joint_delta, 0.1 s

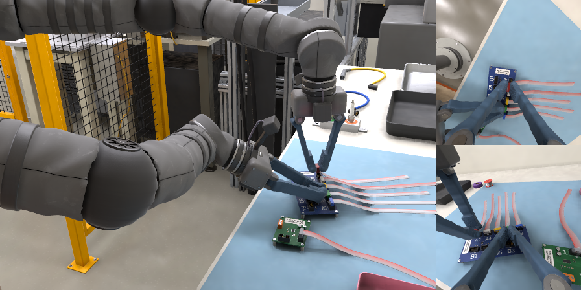R joints 72 2 -102 76 37 -88 -54, 701 73 29, 88 -3 -47, -3 -100 0, 0. L joints 89 12 -104 42 -110 93 -89, 716 151 48, 5 0 -100, 100 -3 5, 5. Camera 497 -659 505, 2 90 -44, 100 -4 -3

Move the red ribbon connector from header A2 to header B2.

R490494490481502519493500 L504531500587491489560495
